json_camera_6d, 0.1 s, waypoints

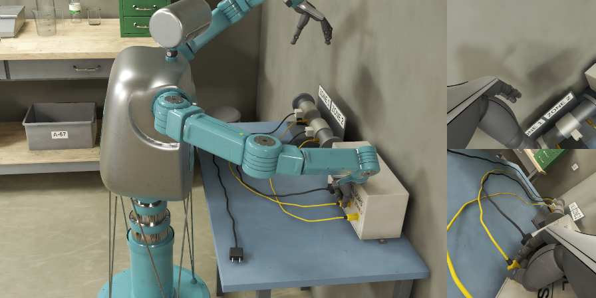R 355 154 1645, 10 86 50, -21 -48 85, 11, tips 18 34 123, 21 60 125, 6 59 126. L 292 -361 1860, -3 88 47, -99 3 -12, 96, tips 15 12 123, 21 -106 124, 4 -106 125. Base. Camera 953, 3 -88 -47
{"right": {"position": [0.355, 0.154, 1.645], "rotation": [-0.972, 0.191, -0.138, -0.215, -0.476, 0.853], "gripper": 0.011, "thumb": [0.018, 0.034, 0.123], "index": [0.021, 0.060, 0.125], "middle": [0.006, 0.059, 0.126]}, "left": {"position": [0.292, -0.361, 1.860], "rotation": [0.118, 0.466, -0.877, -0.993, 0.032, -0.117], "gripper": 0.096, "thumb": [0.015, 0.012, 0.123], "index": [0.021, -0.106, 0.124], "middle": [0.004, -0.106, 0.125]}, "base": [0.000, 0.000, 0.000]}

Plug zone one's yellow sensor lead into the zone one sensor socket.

{"right": {"position": [0.353, 0.154, 1.646], "rotation": [-0.972, 0.186, -0.140, -0.214, -0.476, 0.853], "gripper": 0.008, "thumb": [0.019, 0.033, 0.123], "index": [0.021, 0.060, 0.125], "middle": [0.006, 0.059, 0.126]}, "left": {"position": [0.292, -0.361, 1.860], "rotation": [0.118, 0.466, -0.877, -0.993, 0.033, -0.117], "gripper": 0.096, "thumb": [0.015, 0.012, 0.123], "index": [0.021, -0.106, 0.124], "middle": [0.004, -0.106, 0.125]}, "base": [0.000, 0.000, 0.000]}
